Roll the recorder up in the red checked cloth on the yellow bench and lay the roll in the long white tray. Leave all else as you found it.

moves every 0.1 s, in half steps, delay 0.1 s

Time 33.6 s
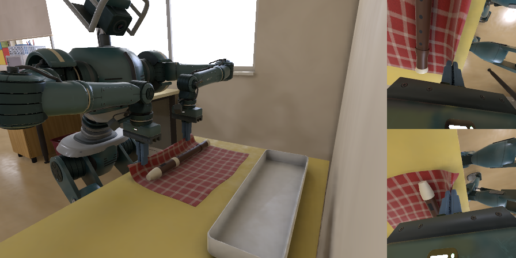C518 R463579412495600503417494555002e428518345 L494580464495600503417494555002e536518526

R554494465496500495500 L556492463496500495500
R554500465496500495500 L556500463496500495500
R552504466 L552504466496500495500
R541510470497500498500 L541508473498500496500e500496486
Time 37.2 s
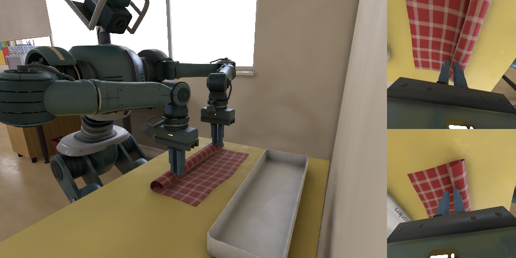C518 R491578393499600500416499555012e432517347 L523579445500600500416500555012e537517518

R513478492 L510478493
R505488496 L504486498
R501496498500500500503
L500500500500500500503
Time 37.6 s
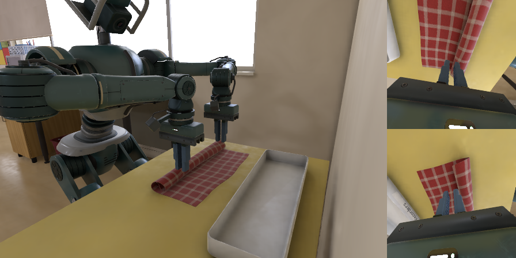C518 R493575392500600500416500555014e433516348 L524575444500600500417500555012e537516518

R500500500
hold
hold
hold
R477500515 L481500513
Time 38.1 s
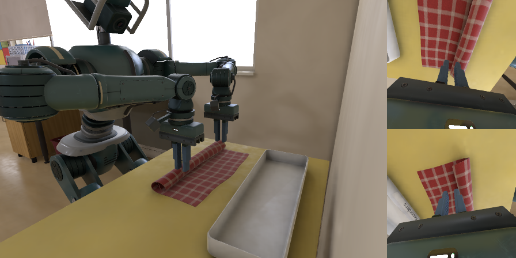C518 R493575392500600500416500555015e433516347 L524575444500600500417500555015e537516518

R454500531 L461502527
R443504538 L451504534
R448510534 L454510531
R463518525500500500500 L467520523
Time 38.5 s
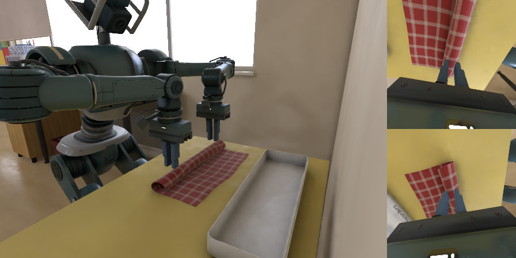C518 R484575398500600500416500555015e430516346 L516576449500600500417500555015e537517521

R477524515 L482524512
R490518507 L496518502
R496508502 L509508494
L524502483
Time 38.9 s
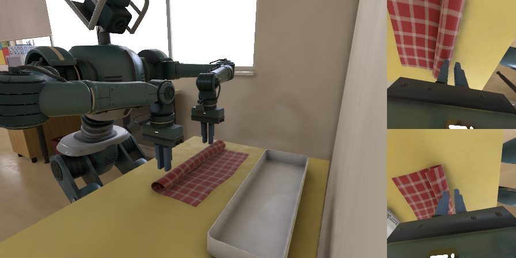C518 R479579401500600500417500555015e429518346 L513580451500600500417500555015e537519522

R504500498 L537500475
R524500483 L552500466
R548500468 L565500458
R563502459 L570500454
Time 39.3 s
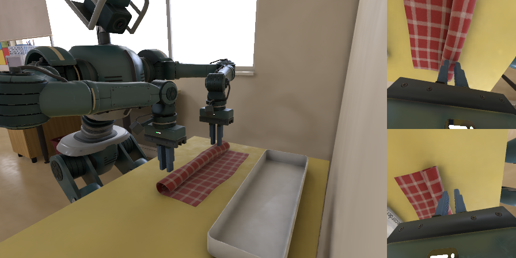C518 R483579399500600500416500555015e429518346 L522580446500600500416500555015e537519520

R569500456 L566496456
R570504454 L557490462
R568506453 L549484466
R567504454 L545480468
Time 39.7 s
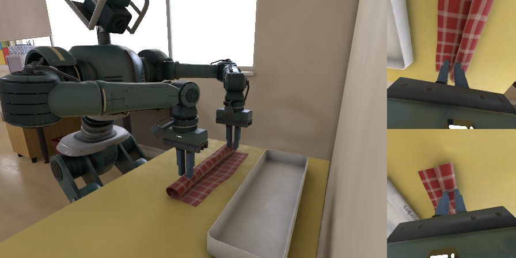C518 R497579389500600500417500555015e434519348 L535578437500600500417499555015e537519512

R566502456500500500497 L543484471
R557494462 L532490479
R543484471 L519496487
R526476484 L510496493
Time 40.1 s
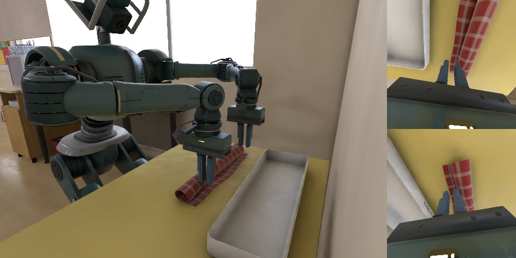C518 R509578381499600501416499555012e440519352 L543576432500600500417500555015e537518507

R513478492 L508496496
R504486498
R501494498498500499503
hold
